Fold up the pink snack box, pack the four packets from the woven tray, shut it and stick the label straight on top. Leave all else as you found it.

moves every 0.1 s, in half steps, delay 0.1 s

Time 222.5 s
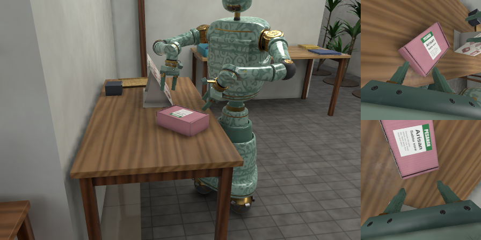C524 R483619625487598484437479425080e468573703 L529620575454579541506457590060e623577576

done
